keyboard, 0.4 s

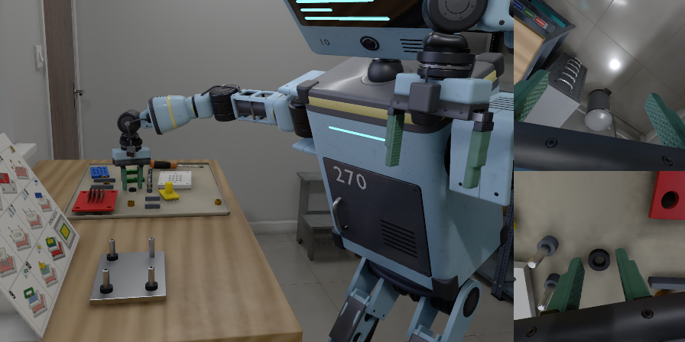R -380 469 1473, 1 100 0, -89 1 -46, 37. L 240 154 623, 0 100 0, 60 0 -80, 110. Base. Camera 491, 1 26 96, 100 -5 0

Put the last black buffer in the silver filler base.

R> f5 w1
